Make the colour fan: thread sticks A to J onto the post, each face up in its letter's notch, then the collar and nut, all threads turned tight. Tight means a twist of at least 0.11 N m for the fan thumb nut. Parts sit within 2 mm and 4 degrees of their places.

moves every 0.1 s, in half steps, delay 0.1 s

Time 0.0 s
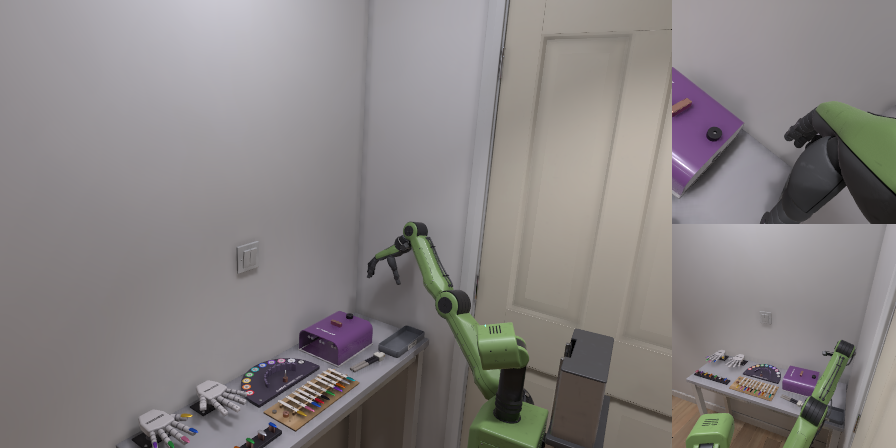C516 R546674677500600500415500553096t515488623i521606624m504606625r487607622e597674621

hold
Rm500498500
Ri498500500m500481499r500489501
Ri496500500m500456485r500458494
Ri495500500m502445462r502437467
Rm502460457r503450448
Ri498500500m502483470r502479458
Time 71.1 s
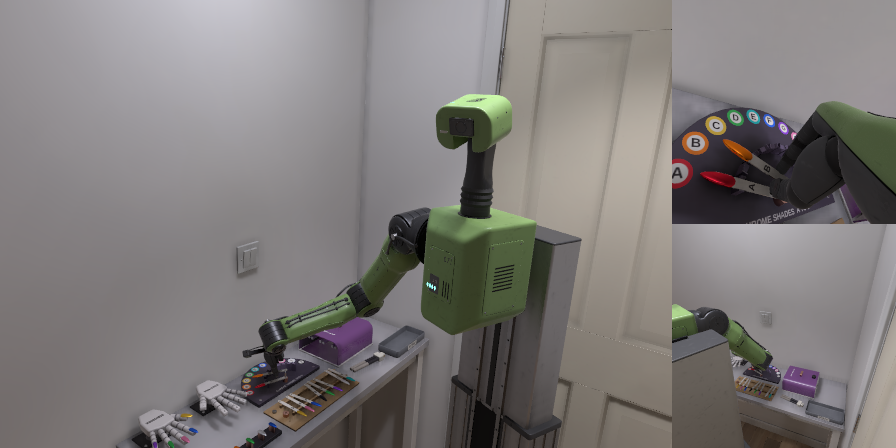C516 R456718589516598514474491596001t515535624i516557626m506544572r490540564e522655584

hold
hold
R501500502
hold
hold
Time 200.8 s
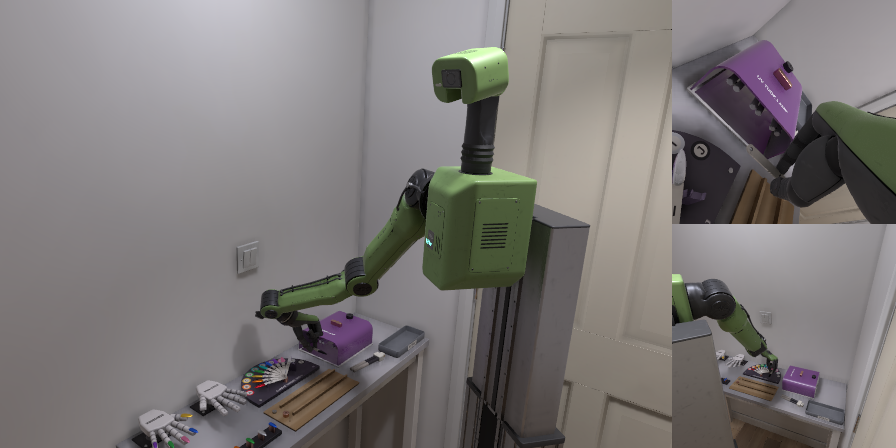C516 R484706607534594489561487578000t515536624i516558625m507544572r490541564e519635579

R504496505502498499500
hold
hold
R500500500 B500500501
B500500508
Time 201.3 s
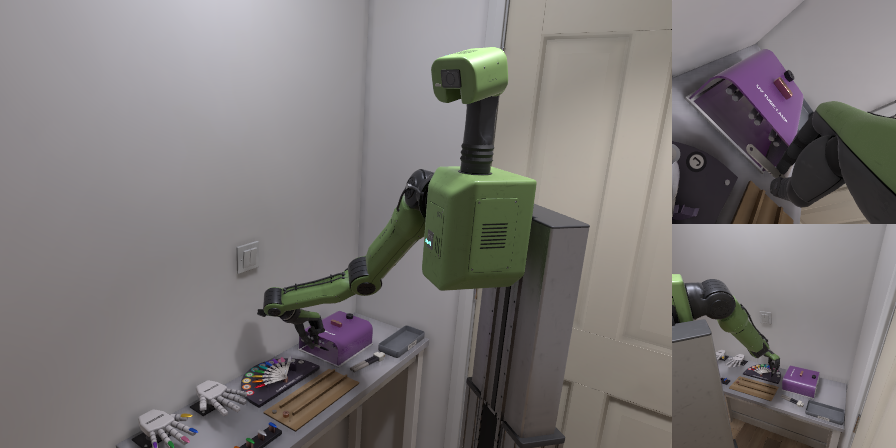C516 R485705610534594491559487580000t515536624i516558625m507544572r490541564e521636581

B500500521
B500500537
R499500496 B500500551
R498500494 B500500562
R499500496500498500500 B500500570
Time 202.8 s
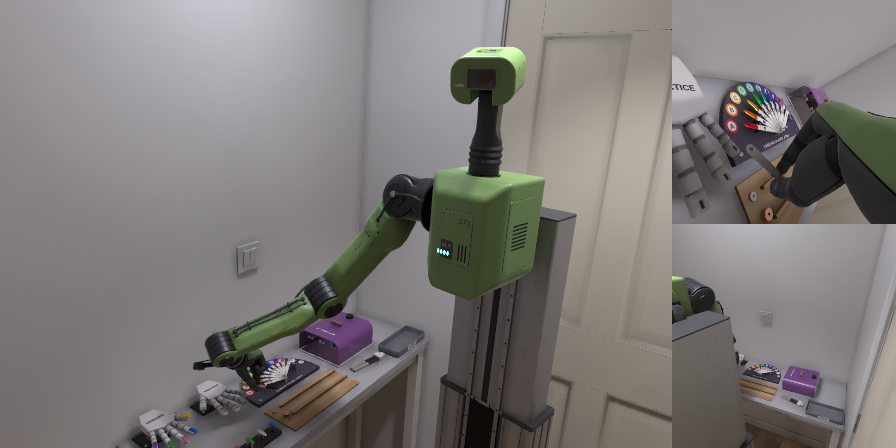C516 R448705550534594508512487598000t515536624i516558625m507544572r490541564e494636543

hold
hold
hold
R505504517501492502500
R510510541499480502500
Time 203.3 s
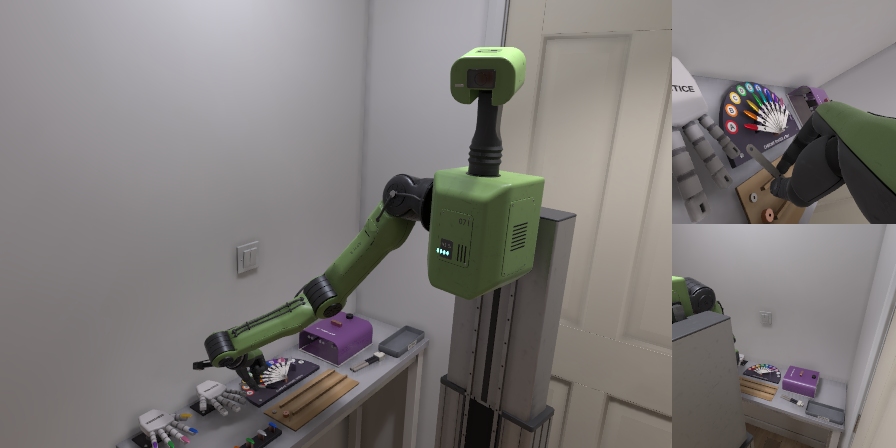C516 R448705550534594508513487598000t515536624i516558625m507544572r490541564e493635542

R516516570499464504500
R524518589500448506500
R530514597500438506500
R534510594501434502500
R534504590501432498500
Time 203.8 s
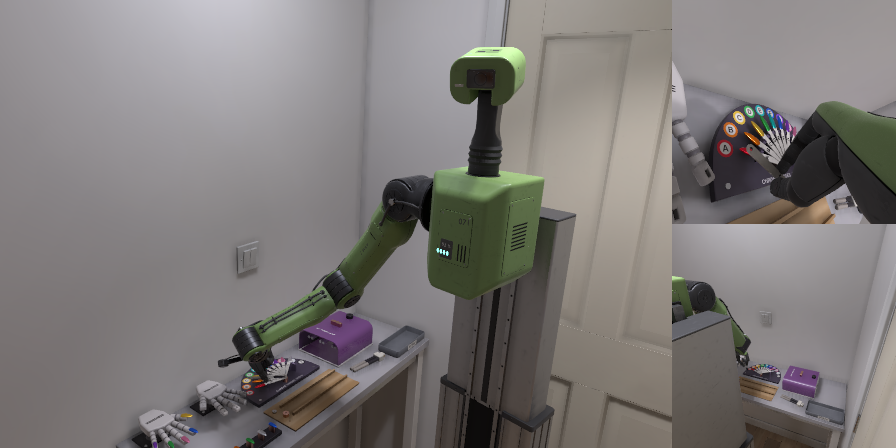C516 R452709569525595519478487597000t515536624i516558625m507544572r490541564e507636564

R535500584500432494500
R537494579501434489500
R541492576502434485500
R541490569503436480500
R539488562504442478500
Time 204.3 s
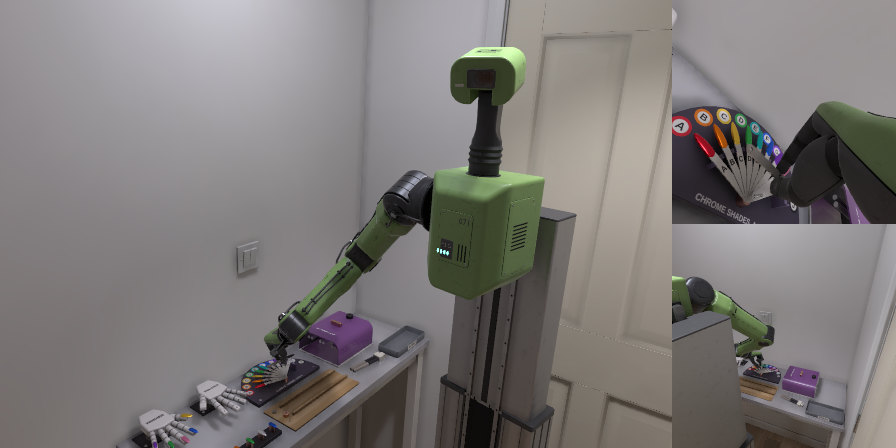C516 R462708593516593534422491561000t515536624i516558625m507544572r490541564e522615596

R528490546503458482500
R519494528500474487500
R510498512500488494500
hold
hold
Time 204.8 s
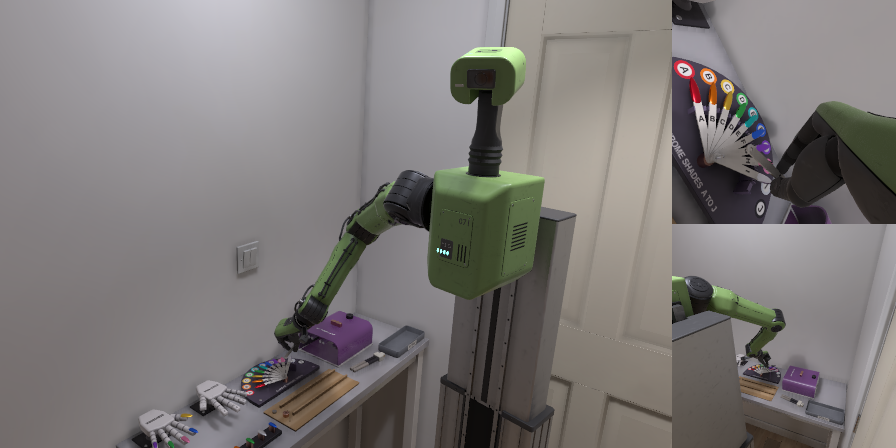C516 R468706602516590540407501537000t515536624i516558625m507544572r490541564e521604602

R500502500
R500510500e500512500
R500526500e500526500
R500538500e500540500
R500540500e500540500
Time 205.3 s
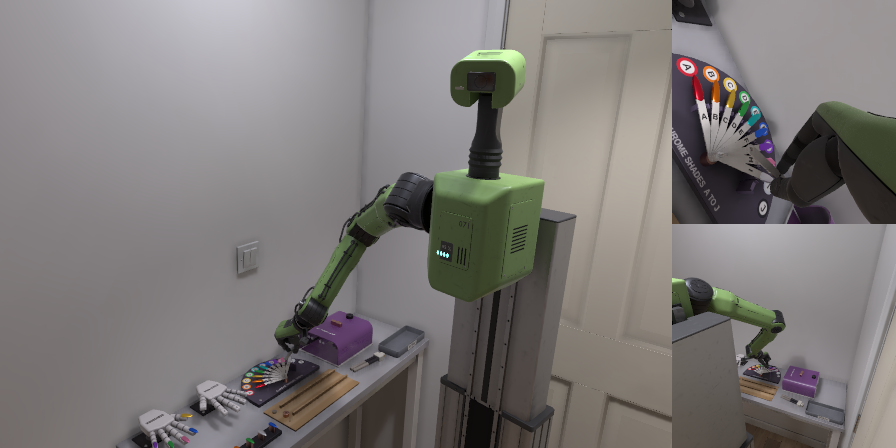C516 R467709602517590540407501537000t515536624i516558625m507544572r490541564e521607602

R500530500e498530501
R502514499e498514501
hold
hold
hold
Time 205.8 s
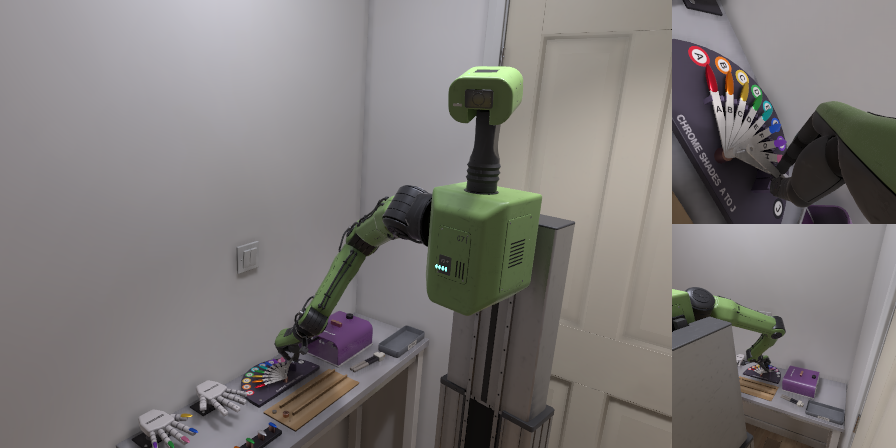C516 R468715602517590540407501537000t515536624i516558625m507544572r490541564e521613602

hold
R499504498500502500500
R499508498
R501508498
R502506499
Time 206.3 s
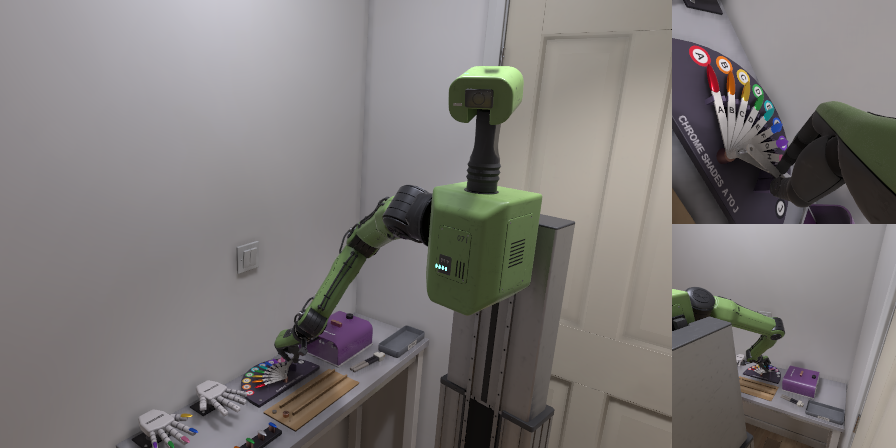C516 R468716602517590539408501538000t515536624i516558625m507544572r490541564e521614601

R500506500500500500500
R500506500
R500506500500500500500
R500504500
R500502500500500500500
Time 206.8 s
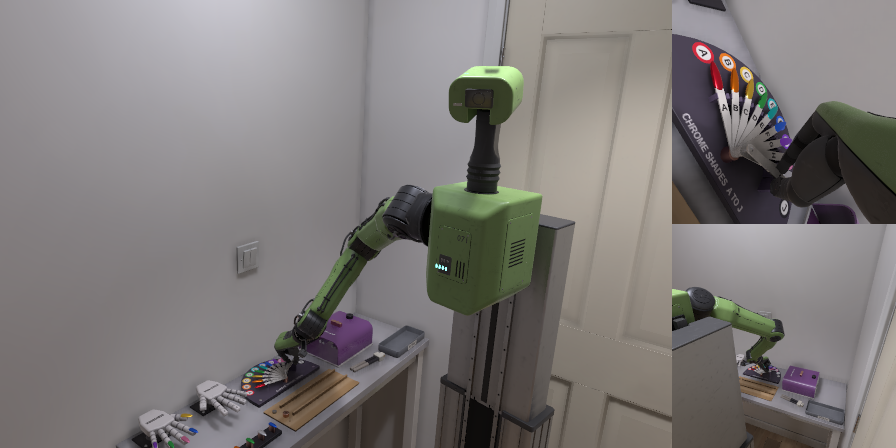C516 R468718602518590539408502538000t515536624i516558625m507544572r490541564e522616600

hold
hold
R500500500
R498500501
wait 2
R500500500
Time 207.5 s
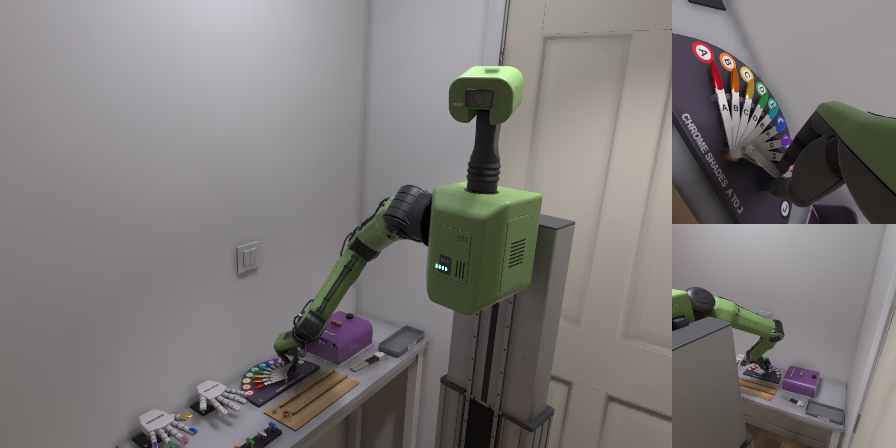C516 R467718602518590539408502538000t515536624i516558625m507544572r490541564e522617600

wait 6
R501498502
hold
R498500501
hold
R499500498
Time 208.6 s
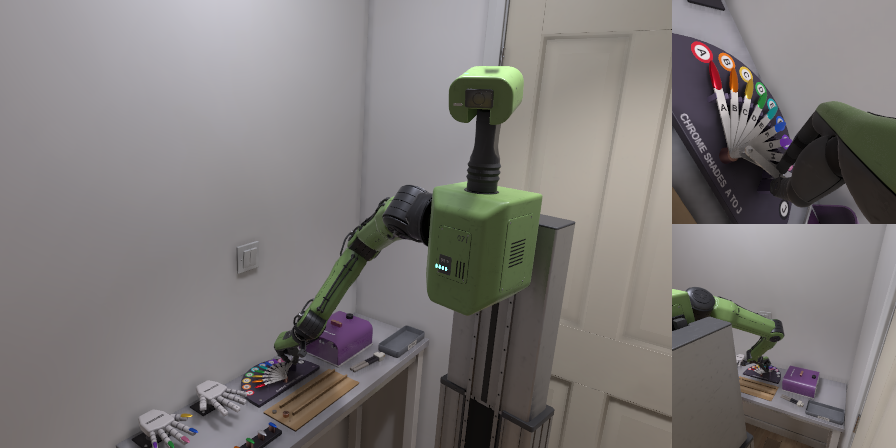C516 R467718602518590539408501538000t515536624i516558625m507544572r490541564e522617600

hold
R501500498
hold
R502500499
R502498501
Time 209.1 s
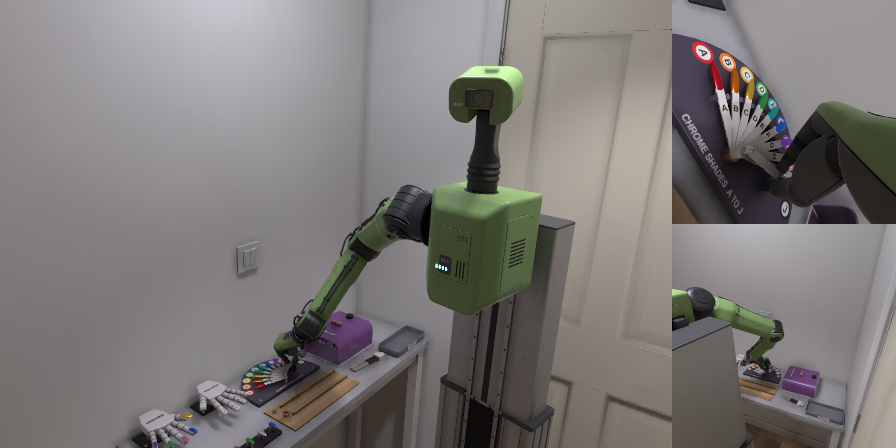C516 R467718602518590539408502538000t515536624i516558625m507544572r490541564e522617600

R501498502
R498500501
hold
hold
hold
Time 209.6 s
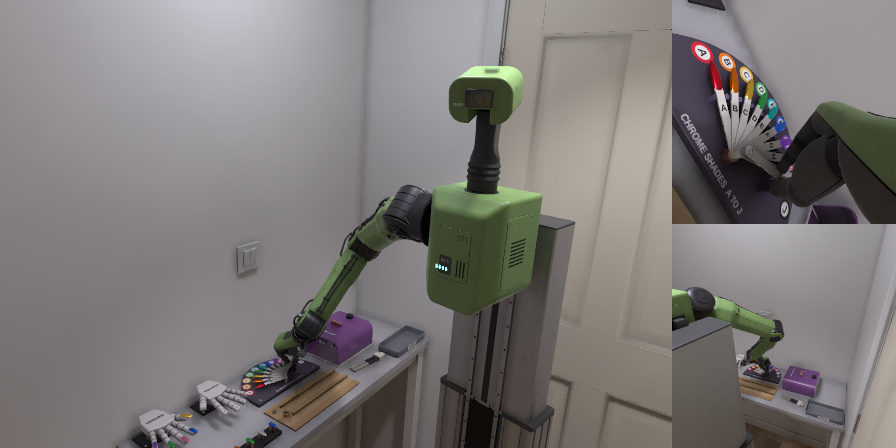C516 R467718602518590539408502538000t515536624i516558625m507544572r490541564e522617600

R502502499
R504502499
hold
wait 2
Rt501501500i500499500
Rt500499500i500499500
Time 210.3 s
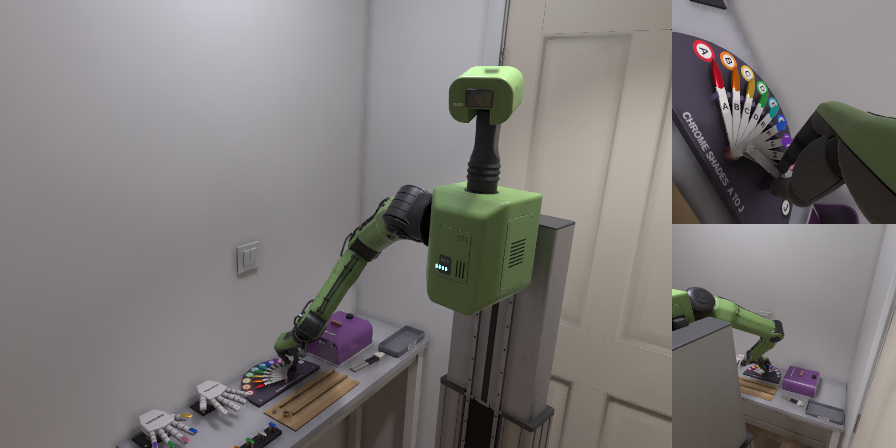C516 R468718602518590539408502538000t515536624i516558625m507544572r490541564e523617600

Rt500499500i500501500
Rt500497500i500503500
Rt500496500i500505500
Rt500495500i499506500m500500501r500500501
Rt500496500m500500502
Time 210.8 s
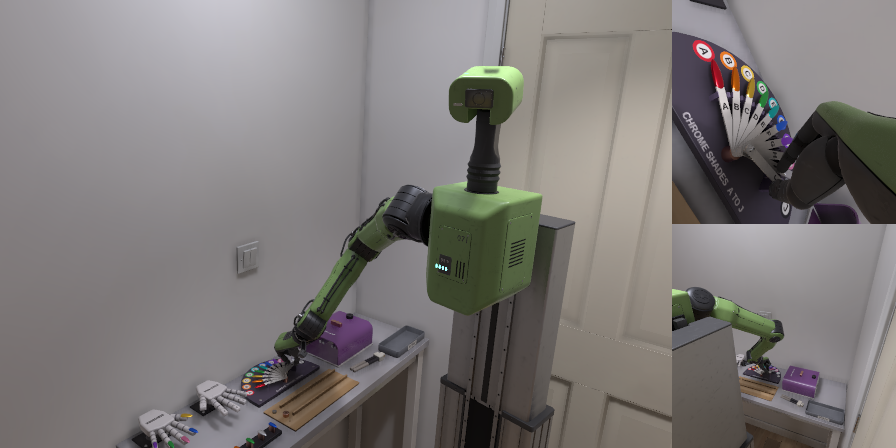C516 R468718602518590539408502538005t515533624i516561625m507544572r490541564e523617600

Rr500500502
hold
hold
Rm500500501
R500494500
R502488499501500502500
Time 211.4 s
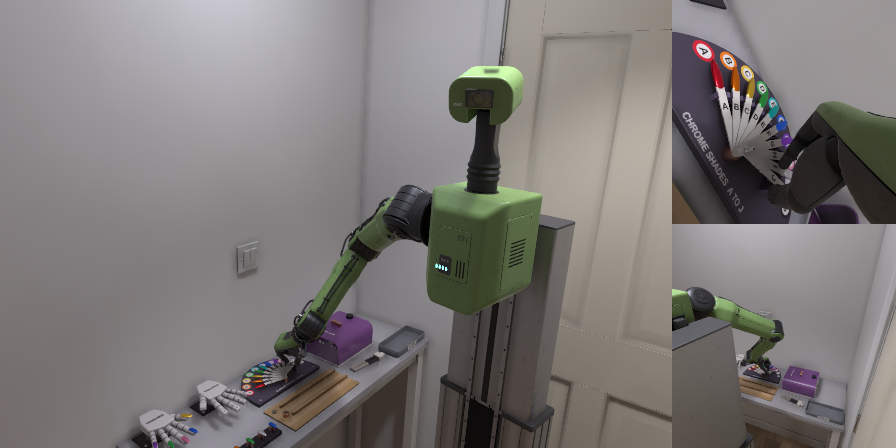C516 R468718602518590539408502538010t515529624i515565625m507544574r490541566e522616600

R502484499
R502484499501500502500
R499484498501500502500
R499486498501500502500
R500488500
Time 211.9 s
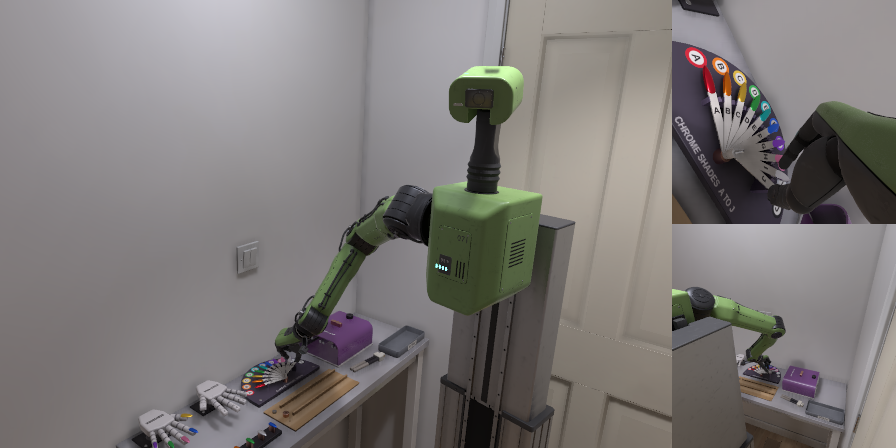C516 R468714602516590540408500538011t515529624i515565625m507544574r490541566e521613602

R500490500502500501500
hold
R499500498500500500500
R502500499
hold
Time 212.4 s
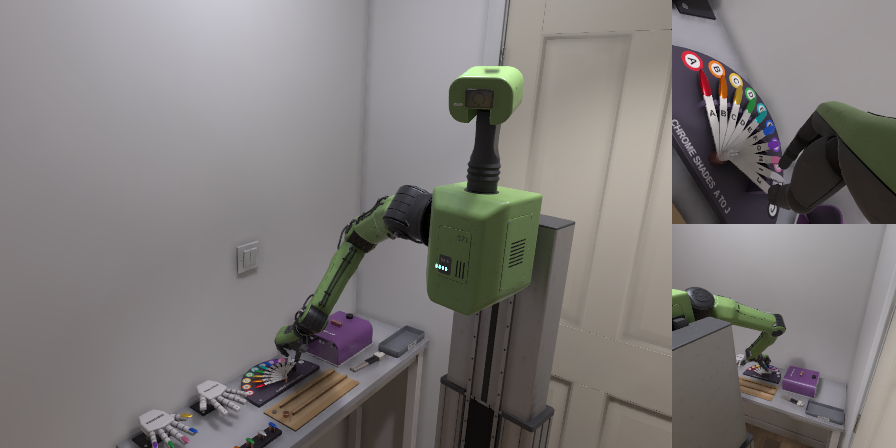C516 R468713602516590540408499538011t515529624i515565625m507544574r490541566e520611603

R500500500
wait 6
Rt500498500i500502500
Rt500490502i499512502
Rt500476502i499526502
Rt500466499i500532499
